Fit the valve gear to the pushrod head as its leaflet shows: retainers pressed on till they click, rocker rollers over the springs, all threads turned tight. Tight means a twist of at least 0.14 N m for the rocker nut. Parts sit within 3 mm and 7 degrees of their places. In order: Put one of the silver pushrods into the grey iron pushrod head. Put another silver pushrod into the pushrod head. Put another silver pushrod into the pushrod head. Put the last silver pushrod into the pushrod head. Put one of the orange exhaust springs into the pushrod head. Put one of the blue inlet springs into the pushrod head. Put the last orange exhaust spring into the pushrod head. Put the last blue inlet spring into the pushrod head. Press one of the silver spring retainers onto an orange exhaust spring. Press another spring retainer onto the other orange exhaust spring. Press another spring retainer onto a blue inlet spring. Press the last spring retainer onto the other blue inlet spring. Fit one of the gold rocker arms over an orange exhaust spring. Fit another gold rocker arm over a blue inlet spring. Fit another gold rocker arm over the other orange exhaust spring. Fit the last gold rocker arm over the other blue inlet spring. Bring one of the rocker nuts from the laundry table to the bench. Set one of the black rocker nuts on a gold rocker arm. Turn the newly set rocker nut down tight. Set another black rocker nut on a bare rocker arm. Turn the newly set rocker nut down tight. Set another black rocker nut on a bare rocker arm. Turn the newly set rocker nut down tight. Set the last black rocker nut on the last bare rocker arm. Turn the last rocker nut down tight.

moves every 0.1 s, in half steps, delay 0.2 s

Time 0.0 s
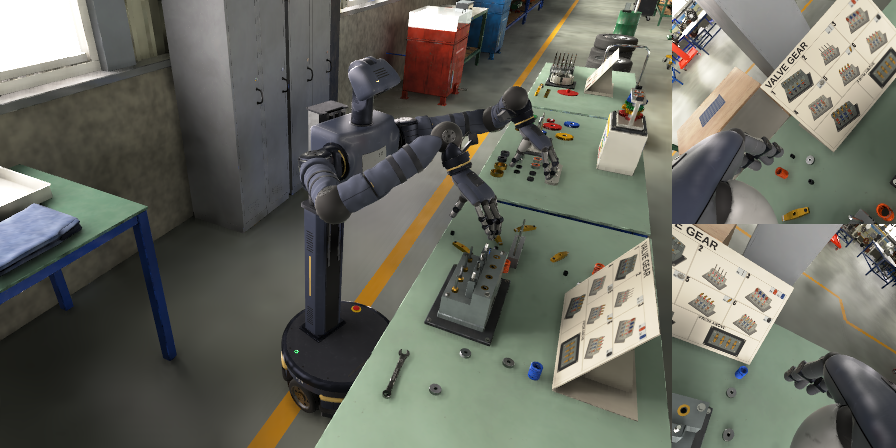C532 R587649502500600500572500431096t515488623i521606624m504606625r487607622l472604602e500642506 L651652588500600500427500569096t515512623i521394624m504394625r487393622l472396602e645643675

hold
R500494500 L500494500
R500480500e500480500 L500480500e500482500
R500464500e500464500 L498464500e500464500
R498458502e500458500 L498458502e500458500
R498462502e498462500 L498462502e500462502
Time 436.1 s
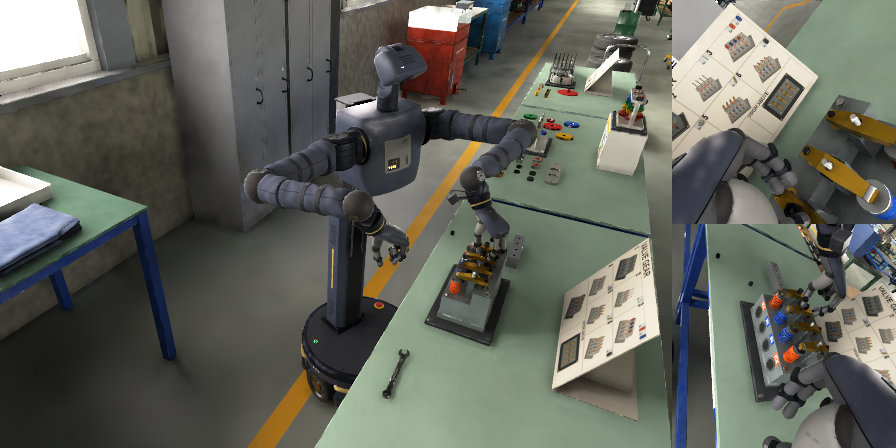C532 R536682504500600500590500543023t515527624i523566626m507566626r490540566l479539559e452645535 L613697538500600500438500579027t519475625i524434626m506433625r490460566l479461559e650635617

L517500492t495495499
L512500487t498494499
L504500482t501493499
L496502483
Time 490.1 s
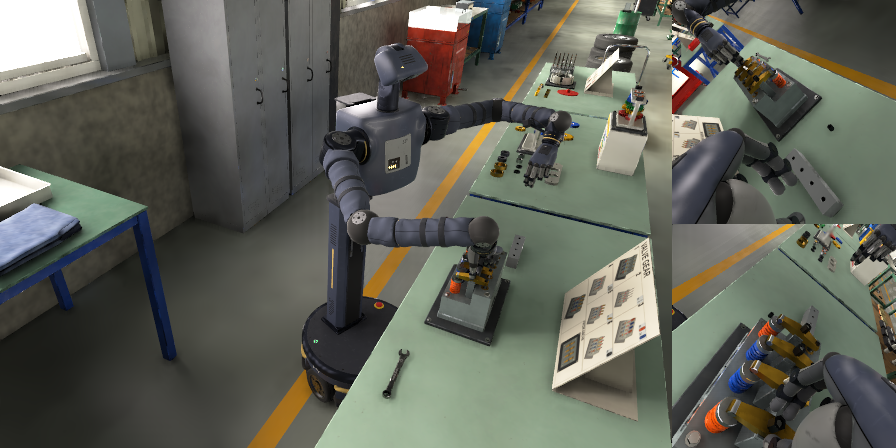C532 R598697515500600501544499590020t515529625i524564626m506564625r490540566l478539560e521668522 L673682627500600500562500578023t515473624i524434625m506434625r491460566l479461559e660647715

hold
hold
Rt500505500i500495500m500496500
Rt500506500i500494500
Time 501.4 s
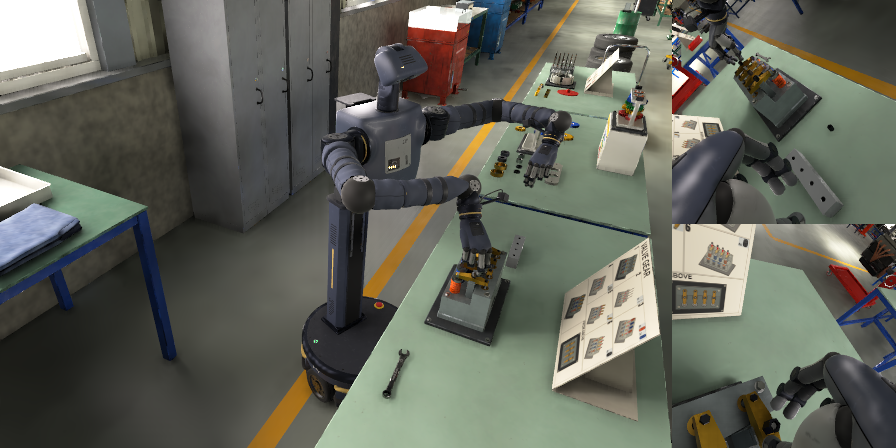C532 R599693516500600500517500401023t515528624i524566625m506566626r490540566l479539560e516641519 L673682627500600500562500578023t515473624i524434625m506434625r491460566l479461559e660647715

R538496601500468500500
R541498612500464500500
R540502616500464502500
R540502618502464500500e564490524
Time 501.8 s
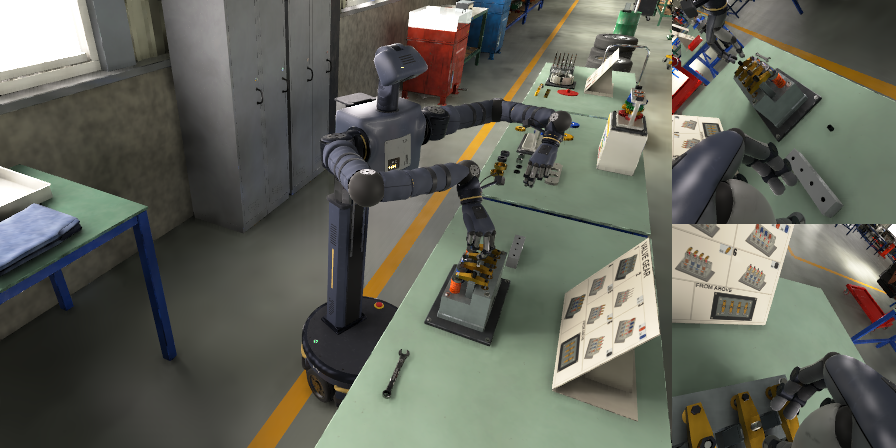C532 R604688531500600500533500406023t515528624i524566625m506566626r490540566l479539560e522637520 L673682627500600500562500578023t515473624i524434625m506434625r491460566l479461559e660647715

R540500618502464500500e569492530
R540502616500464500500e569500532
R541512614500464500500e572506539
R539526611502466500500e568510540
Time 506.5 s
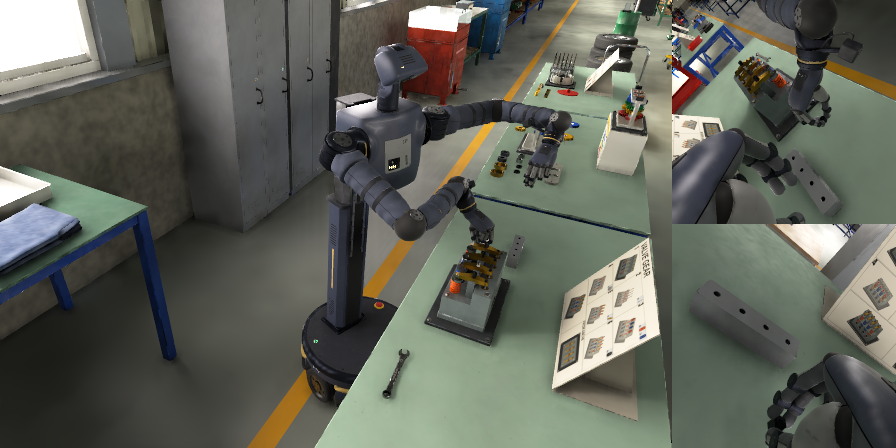C532 R627724596500600500585500448005t516535624i524556625m506556625r490540560l479539554e556678545 L673682627500600500562500578023t515473624i524434625m506434625r491460566l479461559e660647715

R478404433500458500500
R472418418500448500500
R469436406500440500500r499501499l500501499
R468452399502436502500
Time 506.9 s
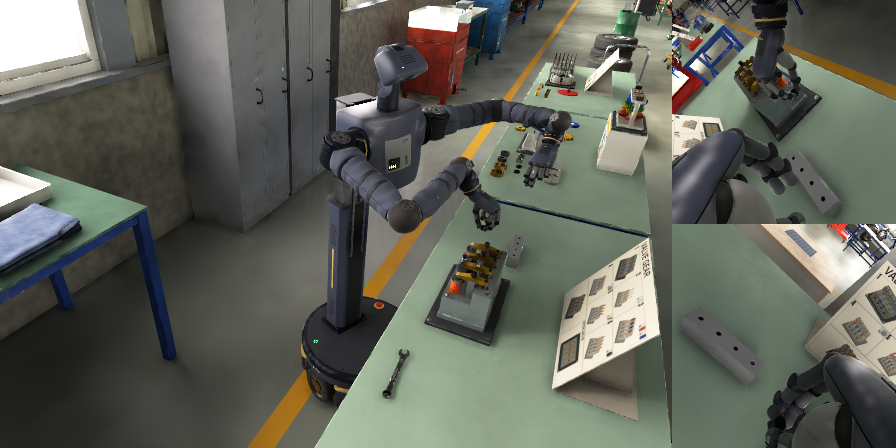C532 R623699583500600500597500474006t516535624i524556625m506556625r490541559l479540553e541662528 L673682627500600500562500578023t515473624i524434625m506434625r491460566l479461559e660647715

R466468395502434502500
R468476395502434500500
R468482395500434500500
R468484395500434500500
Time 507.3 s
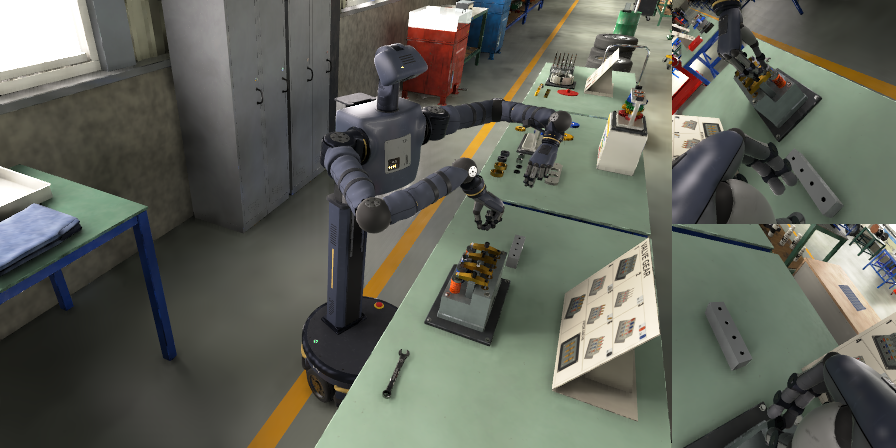C532 R616690563499600499599501517006t516535624i524556625m506556625r490541558l478541552e524658521 L673682627500600500562500578023t515473624i524434625m506434625r491460566l479461559e660647715

R468484397500434500500
R469492406500436500500
R473510420500444500500
R481528443500460500500
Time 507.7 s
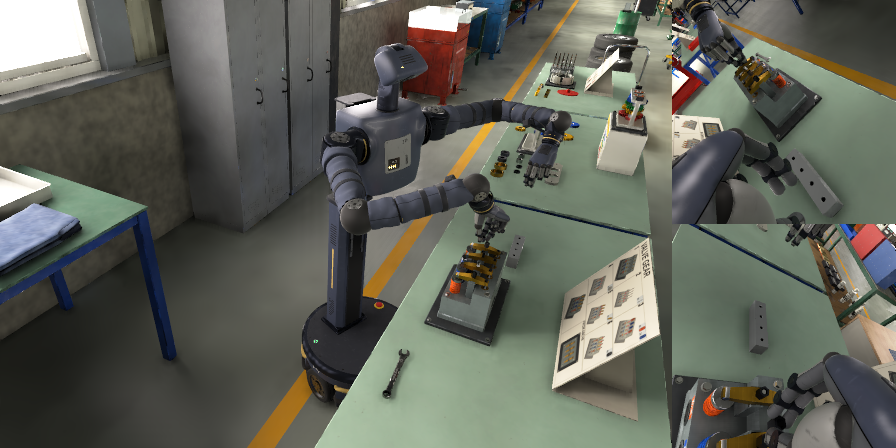C532 R609686540500600500578500562006t516535624i524556625m506556625r490541558l478541552e516658519 L673682627500600500562500578023t515473624i524434625m506434625r491460566l479461559e660647715

R489540471500480502500
R497534492
R500516500498498502500
hold
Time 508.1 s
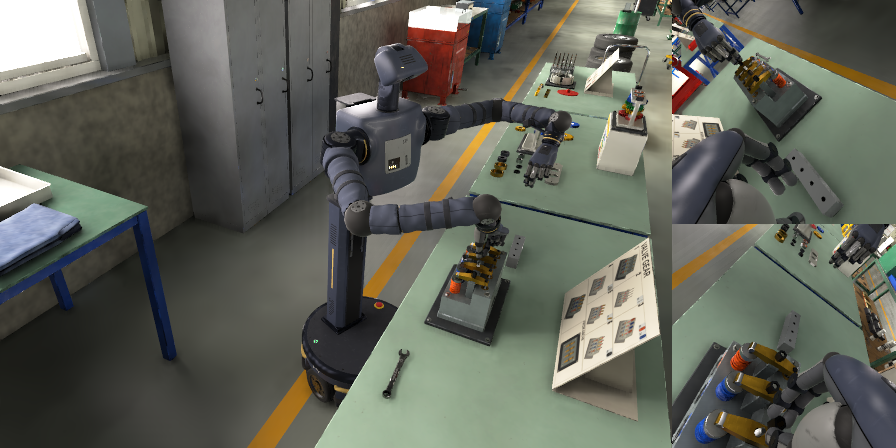C532 R605692527500600501556499583005t516535624i524556625m506555625r490541558l478541552e519661520 L673682627500600500562500578023t515473624i524434625m506434625r491460566l479461559e660647715

R500500500
hold
R500504500
R502508502
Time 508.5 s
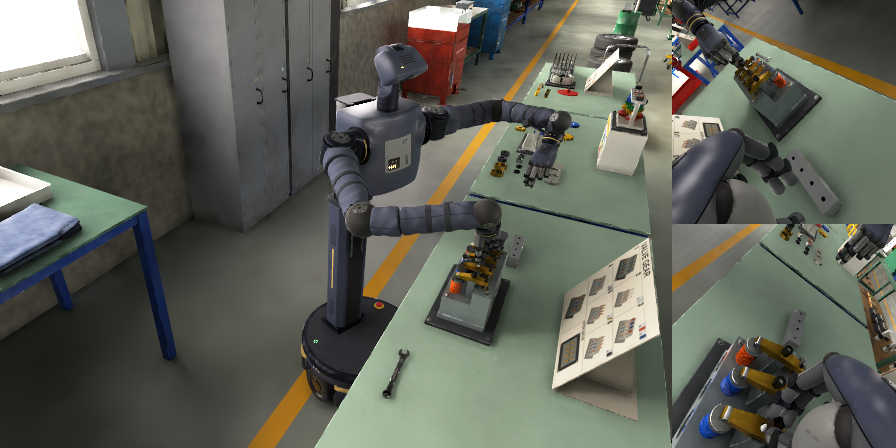C532 R605693527500600500556500583005t516535624i524556625m506555625r490541558l478541552e520661520 L673682627500600500562500578023t515473624i524434625m506434625r491460566l479461559e660647715

R504510502
R502510502
R500510500
R500512498
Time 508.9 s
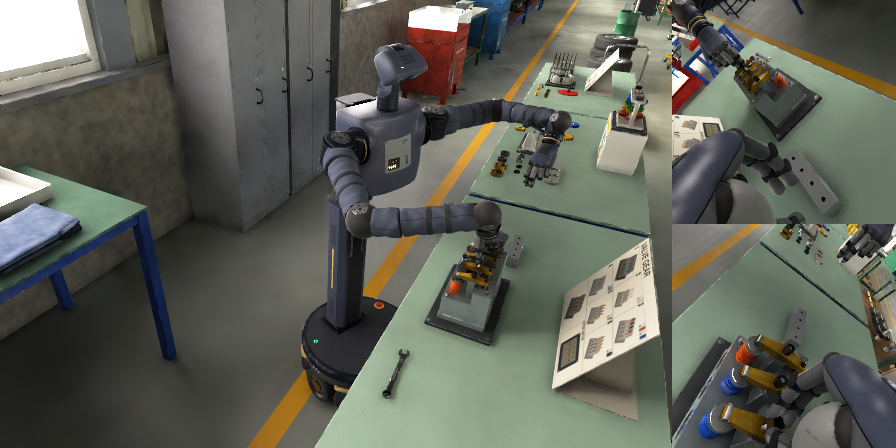C532 R605694527500600500556500583005t516535624i524556625m506555625r490541558l478541552e520662521 L673682627500600500562500578023t515473624i524434625m506434625r491460566l479461559e660647715

R500510500
hold
R500504500500500500500
hold
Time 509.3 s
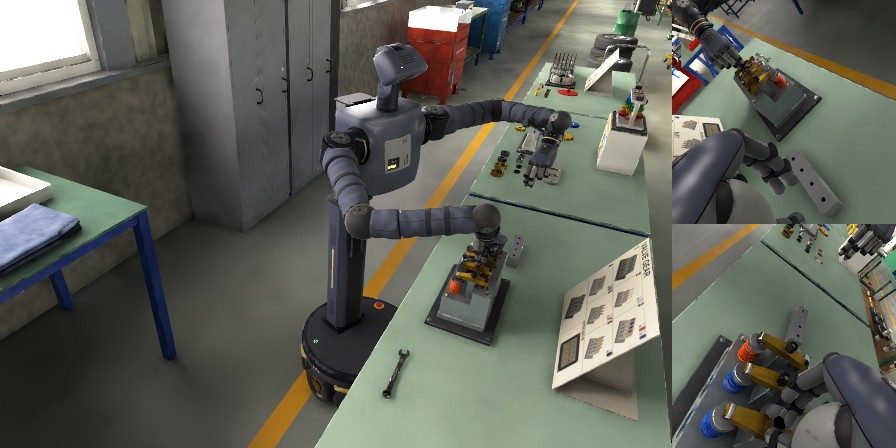C532 R605696527500600500556500583005t516535624i524556625m506554624r490541558l478541552e520663521 L673682627500600500562500578023t515473624i524434625m506434625r491460566l479461559e660647715

hold
R500504500500538500500t499510497i499495499m500497499r500501499e463500493
R500504498500578500500t499511497l500500499
R500504498500592500500i499495498r500501498
R500504500500596500500r500501499
R500504500500594500500t500510497r500501499
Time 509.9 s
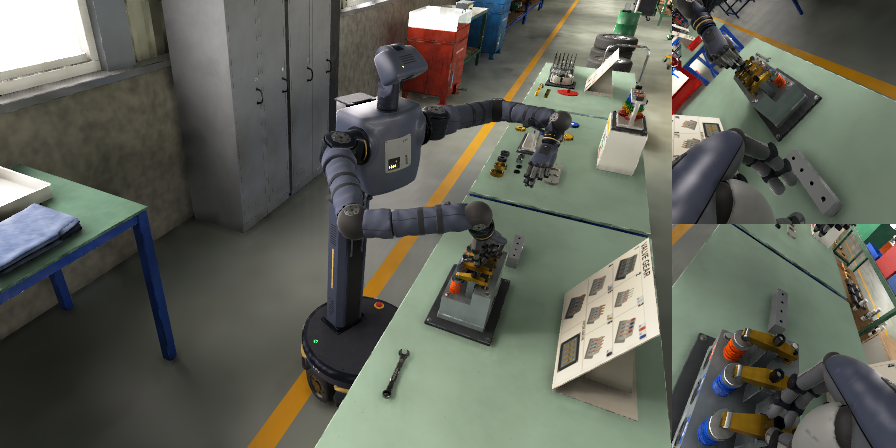C532 R605696527500600500577501564005t516535624i524556626m506554624r490542557l478541552e512663519 L673682627500600500562500578023t515473624i524434625m506434625r491460566l479461559e660647715

R500504500500592498500t501510497m499496498e477518503
R500504500500572498500e495536507
R500502498500536498500
R502502498
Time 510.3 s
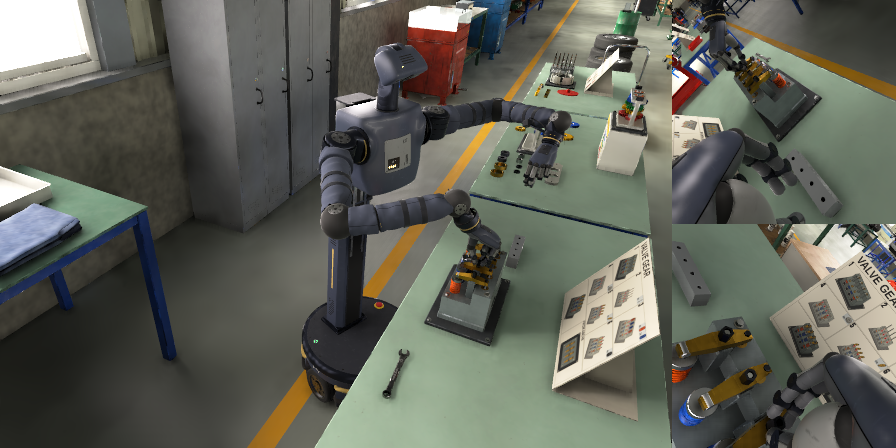C532 R605696527499600500600501498004t515536624i524556625m506554625r490543556l478541551e503663519 L673682627500600500562500578023t515473624i524434625m506434625r491460566l479461559e660647715

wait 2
Rt501505498i499498499m500499499
Rt500499500i500500501m500499500
Rt500499500i500502500m500502500
Rt500498500i500503500m500503500
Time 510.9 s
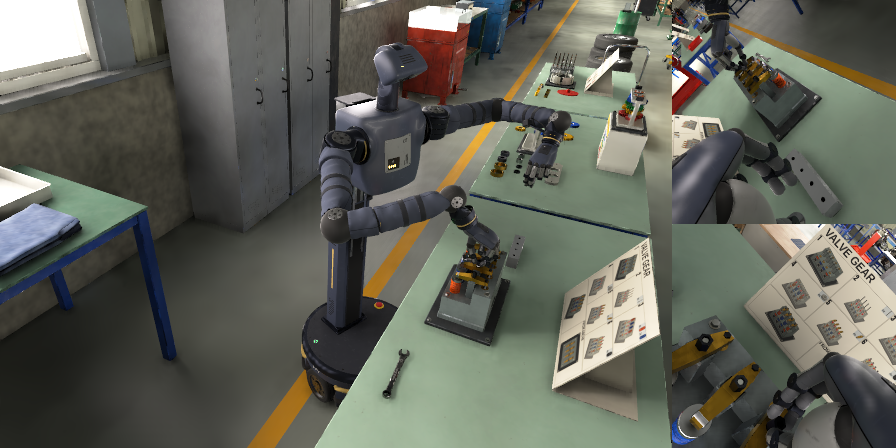C532 R605696527500600500599500483005t515535624i524556625m505554624r490543556l478541551e503666520 L673682627500600500562500578023t515473624i524434625m506434625r491460566l479461559e660647715

Rt500497500i500504499m500505500
Rt500493500i500508500m500509501r500499502l500500502
Rt500493500m500509501r500500504l500499504
Rt500496500m501507501r500499504l500499503
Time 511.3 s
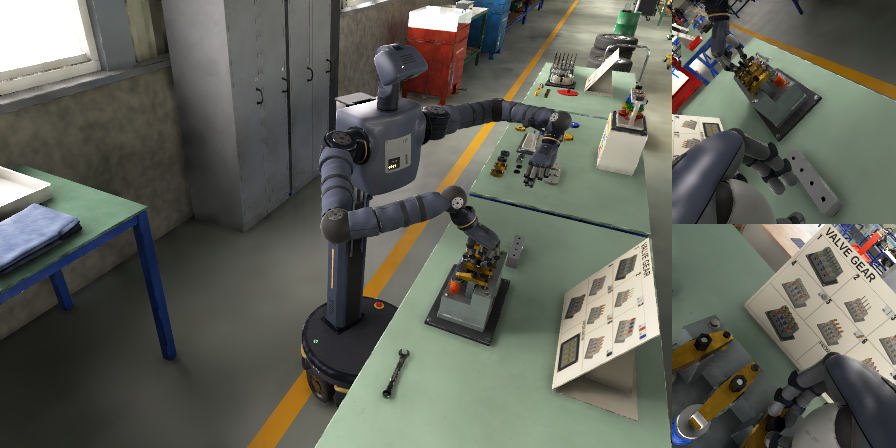C532 R605697527500600500599500483012t515532624i524560625m505558624r490543556l478541551e503666520 L673682627500600500562500578023t515473624i524434625m506434625r491460566l479461559e660647715

Rr500497504l501498505
Rt500501500r500498504l501500503
R504500500r500499505
R514498500l500500502
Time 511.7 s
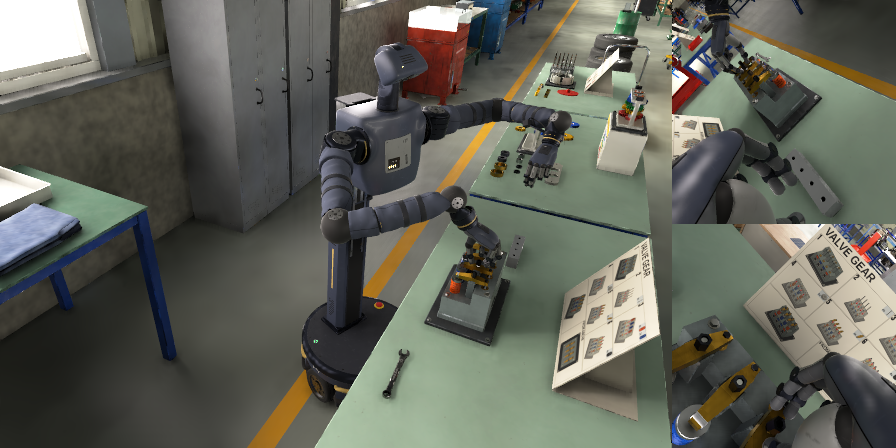C532 R605697527500600500599500483024t515526624i524566625m506566625r490540561l478540556e503666520 L673682627500600500562500578023t515473624i524434625m506434625r491460566l479461559e660647715

R518496502r500500502l500499502
R513498508i500501500r500500501
R513500510
R515500508t502505500
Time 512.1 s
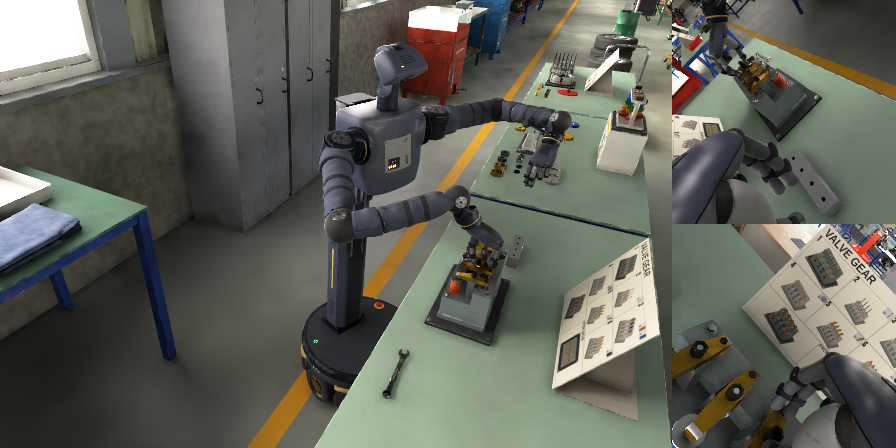C532 R608696527500600500599500483027t514524625i524566625m506566625r490540565l478539559e506666520 L673682627500600500562500578023t515473624i524434625m506434625r491460566l479461559e660647715

R518500504t503507499
R519500496t502509499
R515500490t501511498
R510500483500500500500t498511498
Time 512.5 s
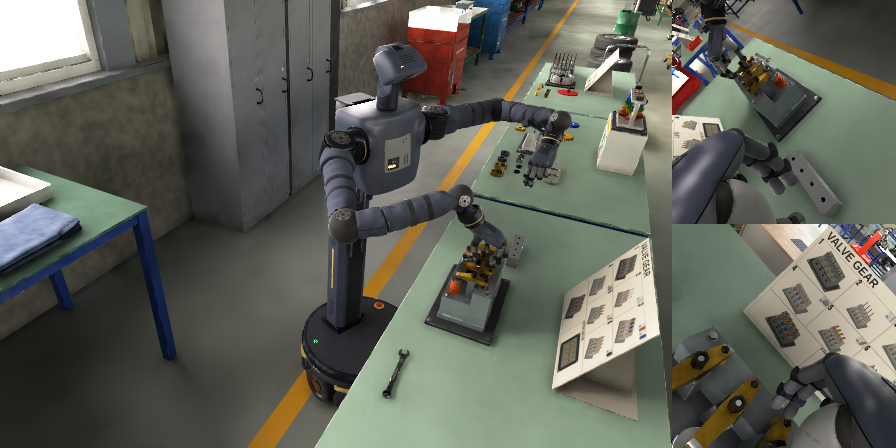C532 R610696529500600500599500483030t517521625i524567625m506566625r490540566l478539559e509666520 L673682627500600500562500578023t515473624i524434625m506434625r491460566l479461559e660647715

R502500480t496507498
R492502481t495503499
R488502486t496499500
R485500492t497496501
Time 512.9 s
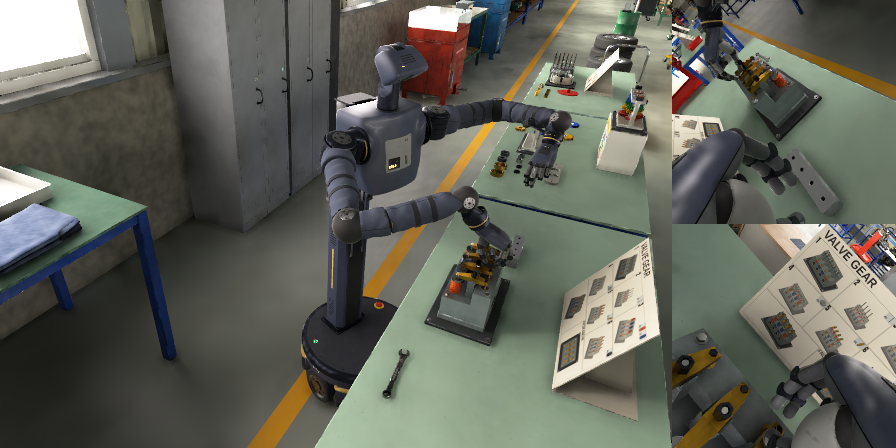C532 R612696526500600500599500483018t516534623i524567625m506566625r490540566l478539559e511666520 L673682627500600500562500579023t515473624i524434625m506434625r491460566l479461559e660647715

R484500500t498494502
R483500506t500493502
R487502510t502492502
R490502517t503491502
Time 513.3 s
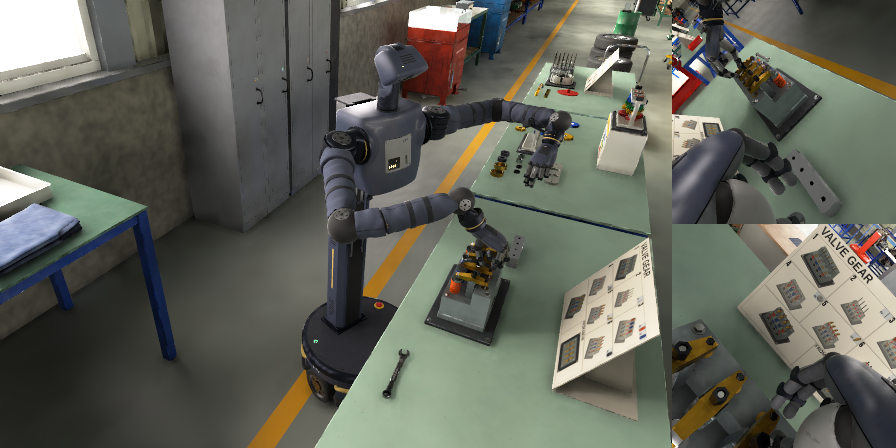C532 R609696524500600500599500483017t512534623i524567625m506566625r490540566l478539559e508666520 L673682627500600500562500578023t515473624i524434625m506434625r491460566l479461559e660647715

R498500520t505493501
R506498521t506496501
R512498516t506499500
R515500508t503502500
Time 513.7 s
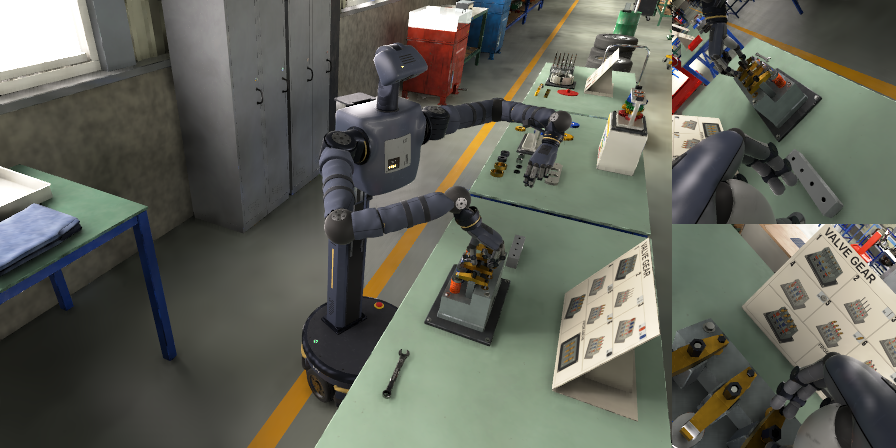C532 R607696527500600500599500483028t513523625i524567625m506566625r490540566l478539559e506666520 L673682627500600500562500578023t515473624i524434625m506434625r491460566l479461559e660647715

R516500500
R515500494t500504500
R511500489t498504499
R508500485t496506499
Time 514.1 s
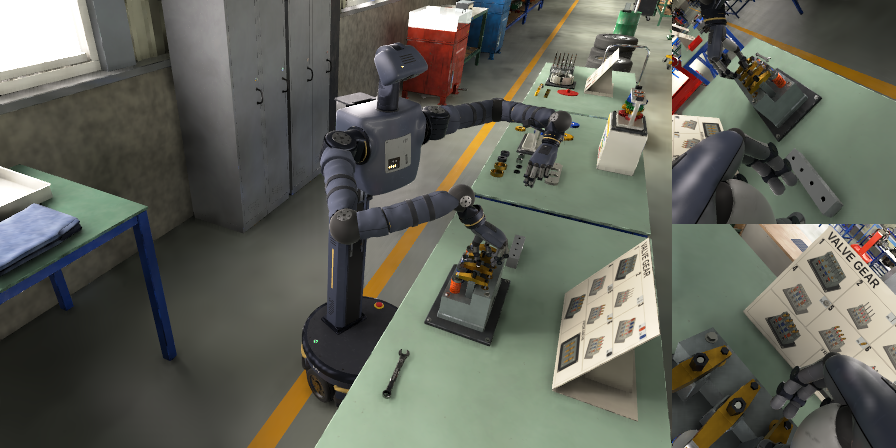C532 R611696529500600500599500483029t519523625i524567625m506566625r490540566l478539559e509666520 L673682627500600500562500578023t515473624i524434625m506434625r491460566l479461559e660647715

R502500482t494507499
R494500479t493506499
R488502478t490504499
R482502482t488500499
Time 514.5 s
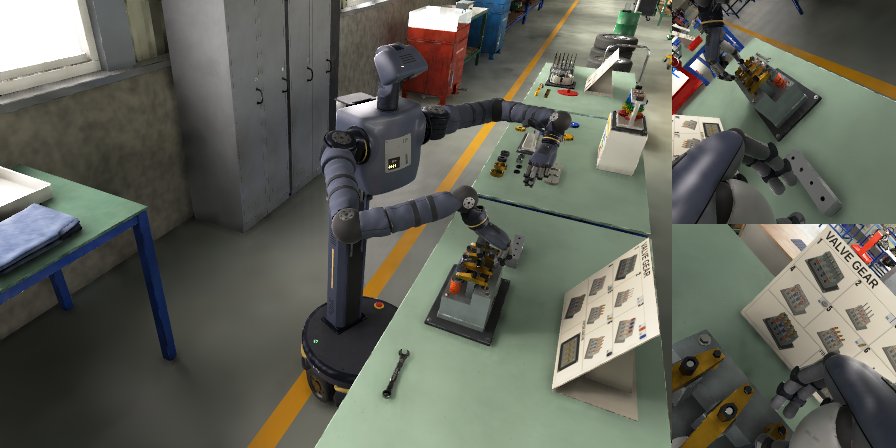C532 R612696527500600500599500483023t522528625i524567625m506566625r490540566l478539559e511666520 L673682628500600500562500578023t515473624i524434625m506434625r491460566l479461559e660647715

R479504491t491495500
R479502504t495492501
R486500512t500494501
R494498515t504496501
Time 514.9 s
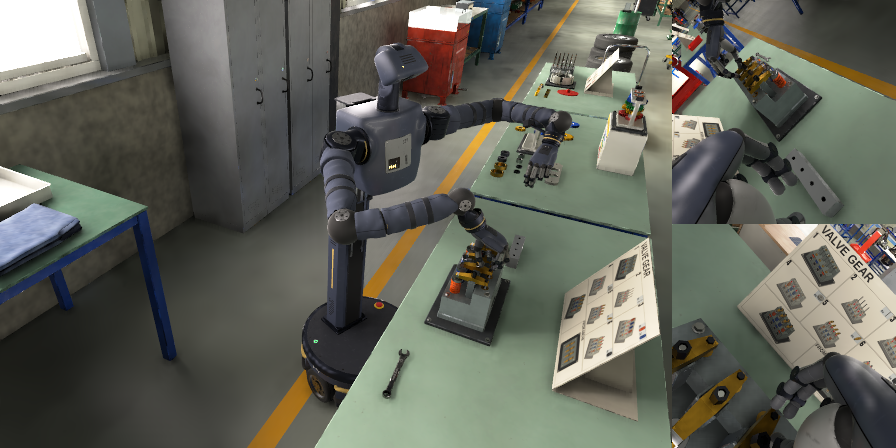C532 R608697524500600500598500483021t510530623i524567625m506566625r490540566l478539559e507666520 L673682627500600500562500578023t515473624i524434625m506434625r491460566l479461559e660647715

R500500516t506498501
R504500515t506500501
R510500513t506502500
R517500510t506504500
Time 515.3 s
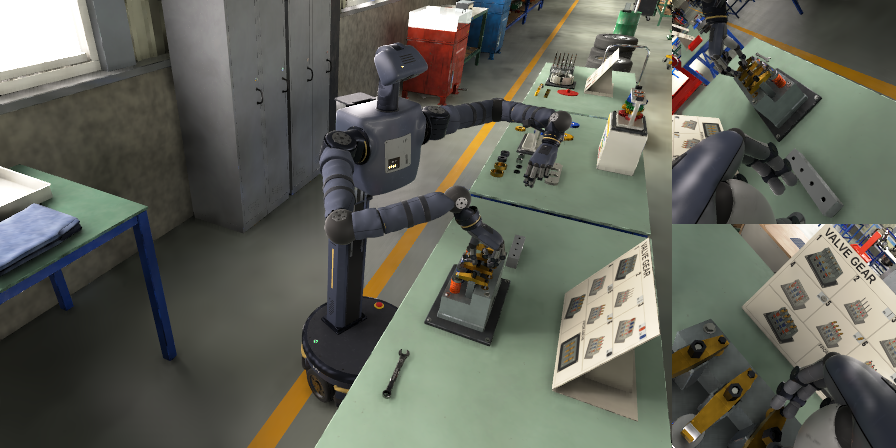C532 R608696527500600500598500483027t511524624i524567625m506566625r490540566l478539559e506666520 L673682627500600500562500578023t515473624i524434625m506434625r491460566l479461559e660647715

R520498504t505506499
R519498496t503508499
R514500488t500508499
R506502483t498505499
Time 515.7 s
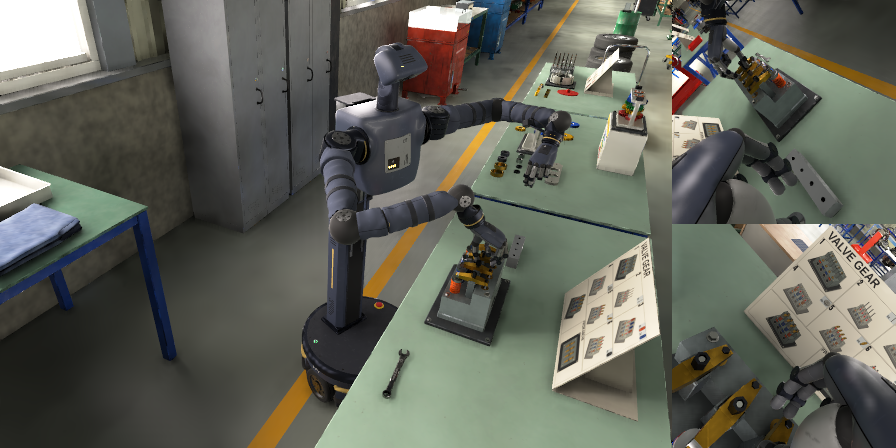C532 R611696529500600500599500483027t519524625i524567625m506566625r490540566l478539559e509667520 L673682627500600500562500578023t515473624i524434625m506434625r491460566l479461559e660647715

R500500482t496502500
R494500483t494499500
R488502486t495497501
R483502492t495495501e482492496
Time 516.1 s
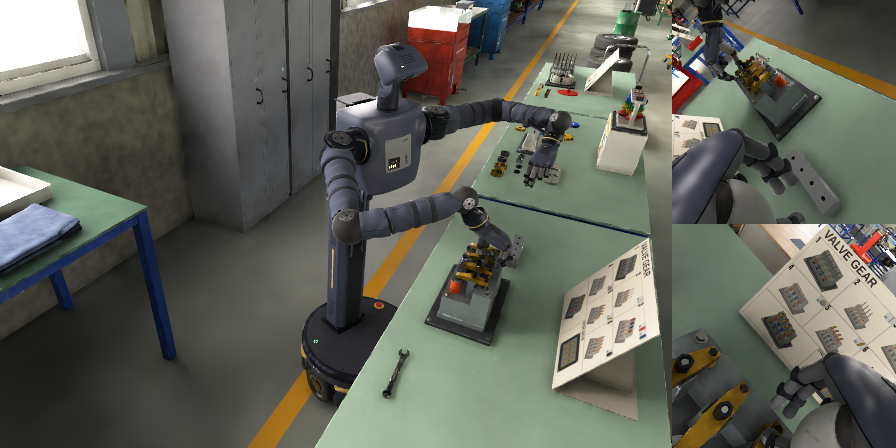C532 R612696525500600500599500483017t518534623i524567625m506566625r490540566l478539559e510666520 L673682627500600500562500578023t515473624i524434625m506434625r491460566l479461559e660647715

R482502500t496492501e482492496
R481502506t499491501e484498498
R486502512t501491502e488504501
R492500517t503493501
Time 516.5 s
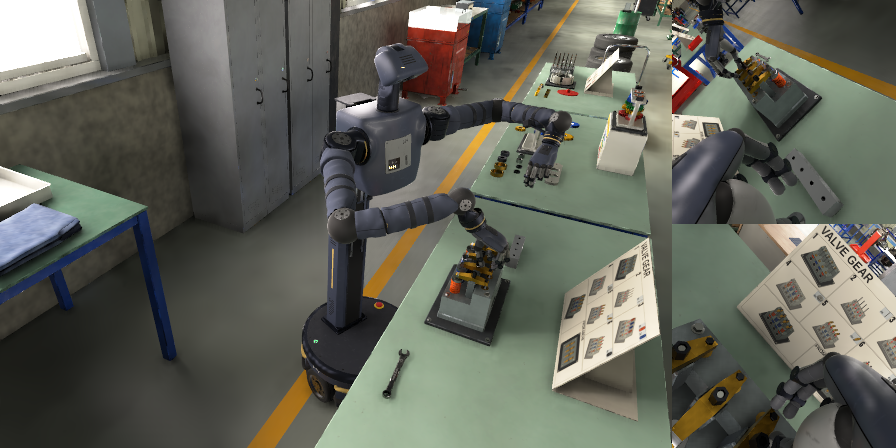C532 R609696524500600500598500483021t511530624i524567625m506566625r490540566l478539559e507665520 L673682627500600500562500578023t515473624i524434625m506434625r491460566l479461559e660647715

R498500518
R506500517t504500500
R511500511t503502500
R513500506t503504500
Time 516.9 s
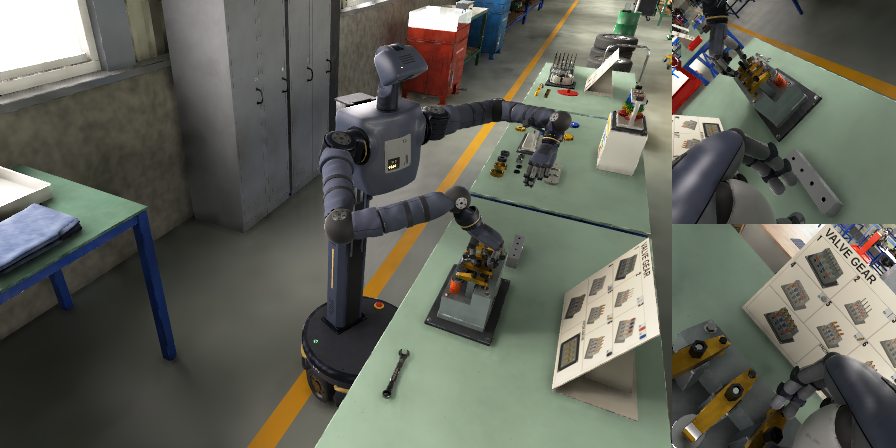C532 R608697528500600500599500483029t513522625i524567625m506566625r490540566l478539559e506666520 L673682627500600500562500578023t515473624i524434625m506434625r491460566l479461559e660647715

R516500502t502506500
R517500496t500506500
R512500487t498507499
R508500483
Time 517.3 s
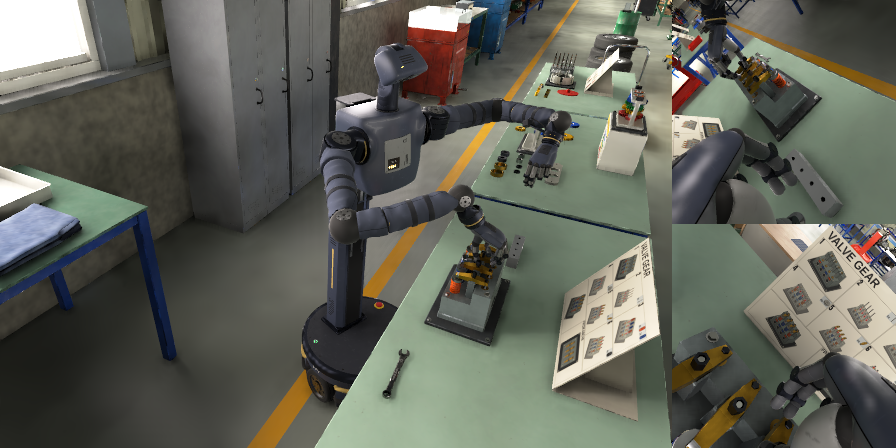C532 R611697529500600500599500483028t519523625i524567625m506566625r490540566l478539559e510666520 L673682627500600500562500578023t515473624i524434625m506434625r491460566l479461559e660647715

R502500482t494504499
Rt494501499
Rt493498500
Rt495496500
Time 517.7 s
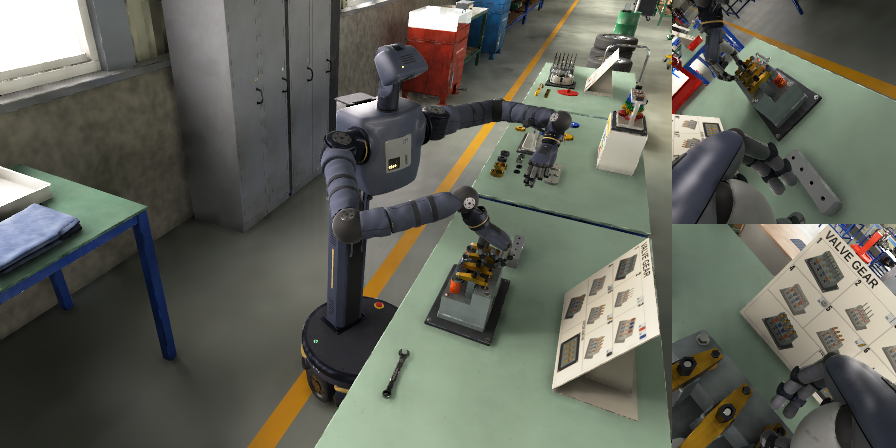C532 R613696526500600500599500483018t517533624i524567625m506566625r490540566l478539559e511666520 L673682627500600500562500579023t515473624i524434625m506434625r491460566l479461559e660647715

Rt497494501
R496502498t498493501
R493502491t499492502
R487502488t500491502
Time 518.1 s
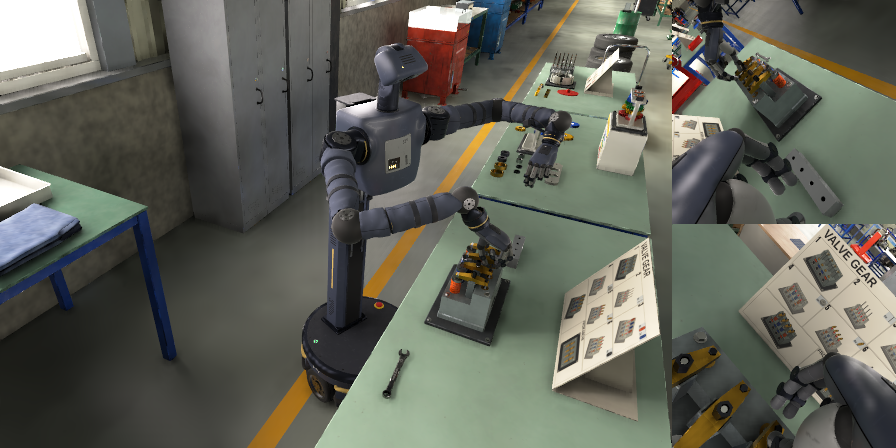C532 R612696526500600500599500483018t513533623i524567625m506566625r490540566l478539559e511666520 L673682627500600500562500578023t515473624i524434625m506434625r491460566l479461559e660647715

R483502492t500491502
R480502500t501490502
R481502508t502491501
R488500513t503495500
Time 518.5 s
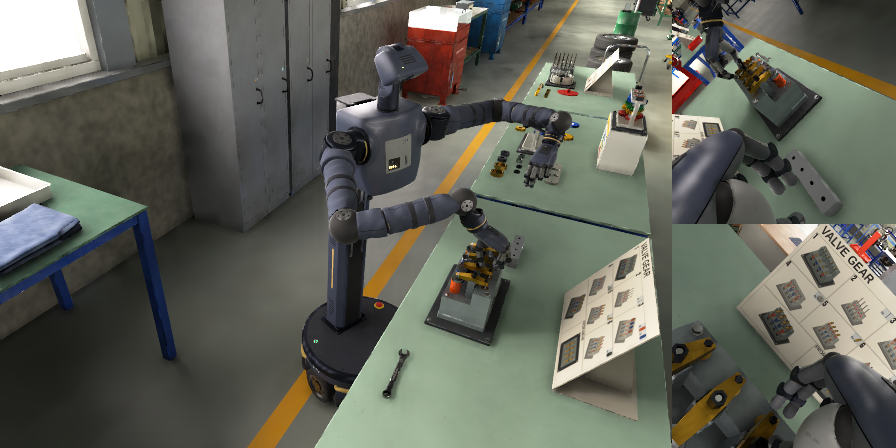C532 R610697524500600500598500483023t512528624i524567625m506566625r490540566l478539559e509666520 L673682627500600500562500578023t515473624i524434625m506434625r491460566l479461559e660647715

R494498515t502501500
R498498514t502504500
R505500513t501506500
R509500511t501505499
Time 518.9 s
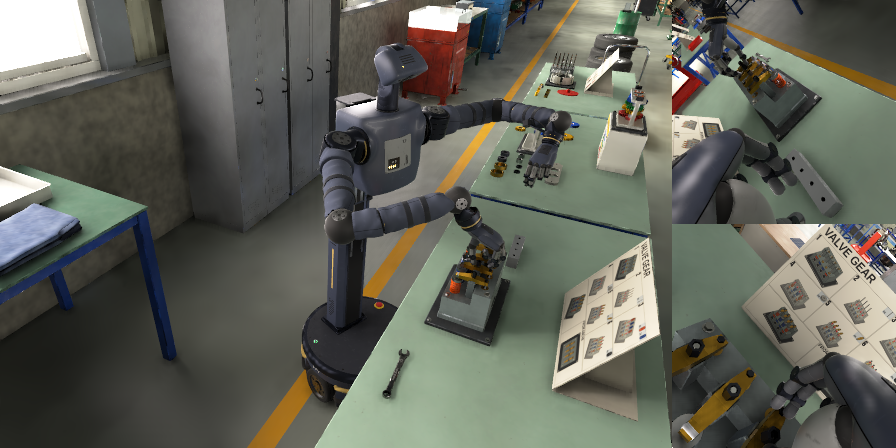C532 R608697527500600500599500483029t514522625i524567625m506566625r490540566l478539559e506666520 L673682627500600500562500578023t515473624i524434625m506434625r491460566l479461559e660647715

R513500508t501506499
R518500502t502507499
R521498496t501509498
R517498490t500510498
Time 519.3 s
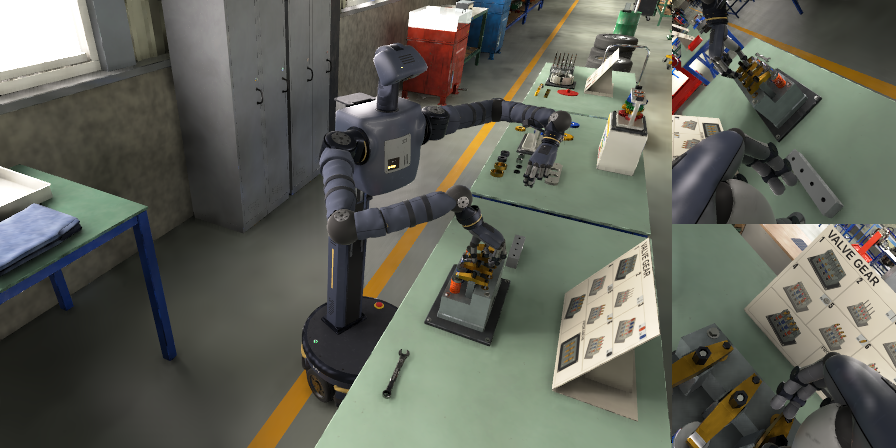C532 R609697529500600500598500483030t515522625i524567625m506566625r490540566l478539559e508667520 L673682627500600500562500578023t515473624i524434625m506434625r491460566l479461559e660647715

R510500483t497510498
R500500480
R492502479t495502500
R488502484t497498500
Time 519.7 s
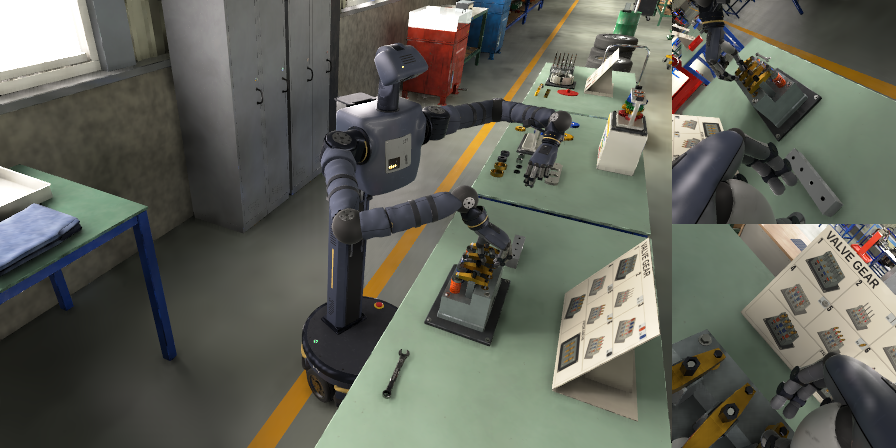C532 R612696527500600500599500483019t518533623i524567625m506566625r490540566l478539559e511666520 L673682627500600500562500578023t515473624i524434625m506434625r491460566l479461559e660647715

R485500492t497495501
R484500500t499494501
R485500506t500493501
R488500513t502492502
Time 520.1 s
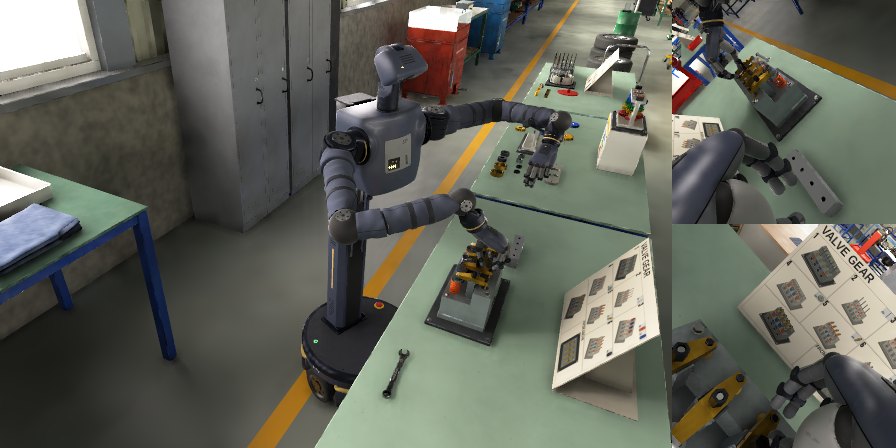C532 R610697524500600500599500483017t513534623i524567625m506566625r490540566l478539559e509666520 L673682627500600500562500578023t515473624i524434625m506434625r491460566l479461559e660647715

R492500517t503492502
R498498518t505496501
R506498519
R512500514t504501500
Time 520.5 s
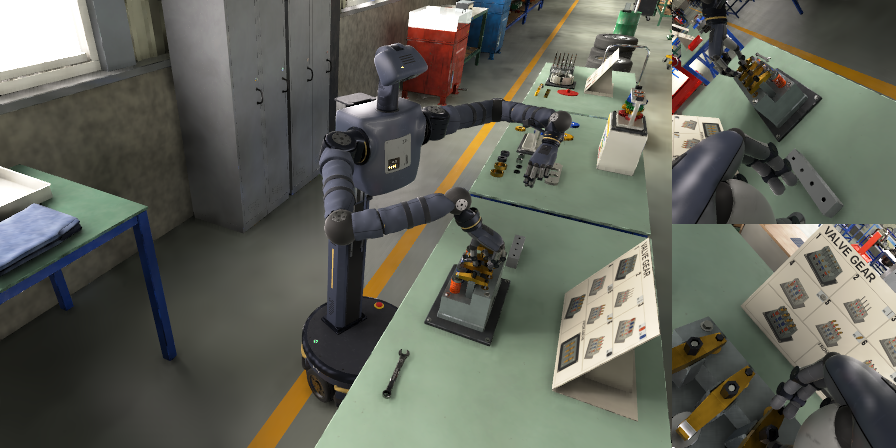C532 R607697526500600500599500483027t511524625i524567625m506566625r490540566l478539559e506667520 L673682627500600500562500578023t515473624i524434625m506434625r491460566l479461559e660647715

R515500506t503503500
R516500500t501505500
R515500494t500505499
R511500489t498506499
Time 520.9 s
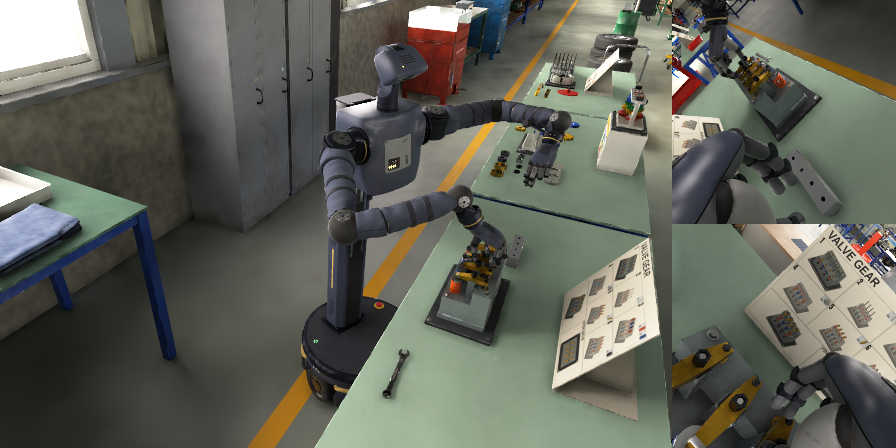C532 R610697529500600500599500483028t518523625i524567625m506566625r490540566l478539559e508667520 L673682627500600500562500578023t515473624i524434625m506434625r491460566l479461559e660647715

R508500485t497507499
R502500480t495506499
R494500479t493504499e492492497
R486502480t491501499
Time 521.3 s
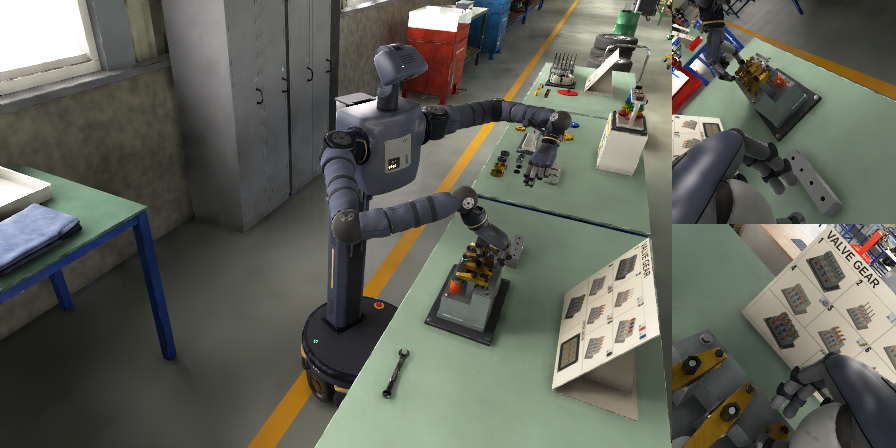C532 R612697527500600500599500483023t521528625i524567625m506566625r490540566l478539559e511667520 L673682628500600500562500578023t515473624i524434625m506434625r491460566l479461559e660647715

R481502488t493497500
R480502498t495494501
R483502506t498493501
R488500513t500494502
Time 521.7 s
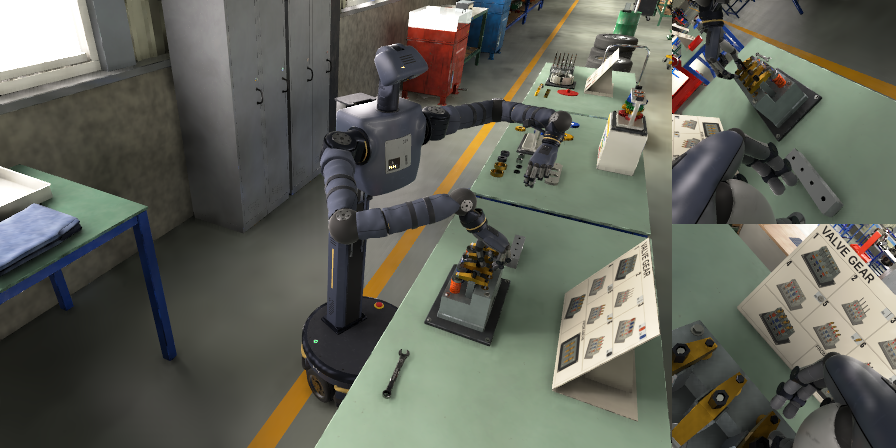C532 R610697524500600500598500483019t512533623i524567625m506566625r490540566l478539559e509666520 L673682627500600500562500578023t515473624i524434625m506434625r491460566l479461559e660647715

R492500515t503495501
R498500516t504497501
R504500517t505499500
R510500513t505502500
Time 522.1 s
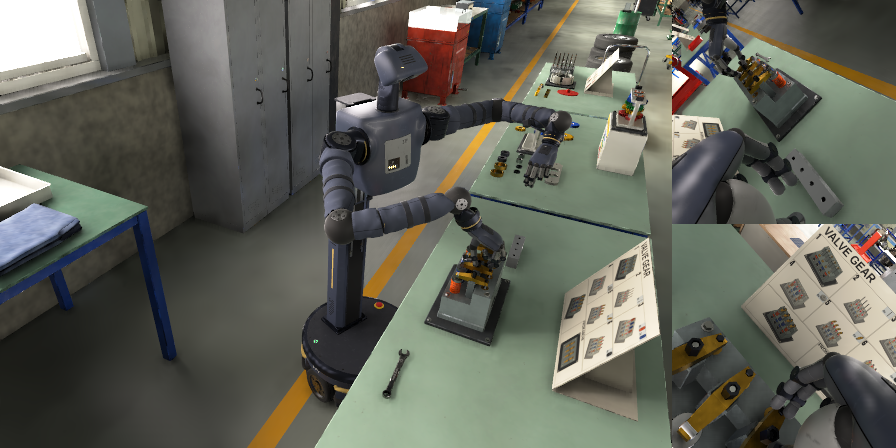C532 R607697526500600500598500483026t510525624i524567625m506566625r490540566l478539559e506666520 L673682627500600500562500578023t515473624i524434625m506434625r491460566l479461559e660647715

R515500506t504503500
R518500500t503505500
R517500494t501506499
R512500487t499506499
